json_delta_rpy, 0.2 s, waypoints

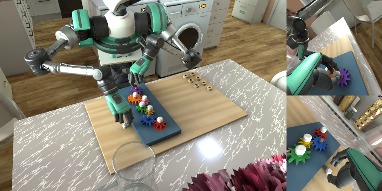R 600 -94 826, 0 0 -100, 91 43 0, 28, tips 15 25 124, 23 68 125, 7 68 125, -10 40 66, -21 39 59. L 411 7 866, 1 -2 -100, -43 90 -3, 12, tips 15 -32 124, 25 -59 125, 6 -60 125, -10 -43 55, -22 -42 51. Base. Camera 1172 -166 1447, -74 20 -65, 27 96 0

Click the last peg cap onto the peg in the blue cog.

{"right": {"position": {"x": 0.0, "y": 0.0, "z": -15.0}, "rotation": {"roll": 0.1, "pitch": 0.1, "yaw": 0.7}, "thumb": {"thumb_x": 0.2, "thumb_y": 0.3, "thumb_z": 0.0}, "index": {"index_x": 0.0, "index_y": 0.1, "index_z": 0.0}, "middle": {"middle_x": -0.2, "middle_y": 0.6, "middle_z": -0.7}, "ring": {"ring_x": 0.0, "ring_y": -0.1, "ring_z": 0.0}, "little": {"little_x": 0.7, "little_y": -0.1, "little_z": -1.3}}, "left": {"position": {"x": 0.0, "y": 0.0, "z": -4.0}, "rotation": {"roll": -0.3, "pitch": 0.0, "yaw": 0.4}, "grip": 0.01, "thumb": {"thumb_x": 3.5, "thumb_y": -31.0, "thumb_z": -13.9}, "index": {"index_x": -3.9, "index_y": 14.2, "index_z": -5.6}, "middle": {"middle_x": -0.4, "middle_y": 15.3, "middle_z": -7.4}, "ring": {"ring_x": -0.1, "ring_y": -0.3, "ring_z": -0.2}, "little": {"little_x": 0.4, "little_y": 0.0, "little_z": 0.0}}, "base": {"forward": 0.2, "left": 0.8, "turn_left": 0.0}}
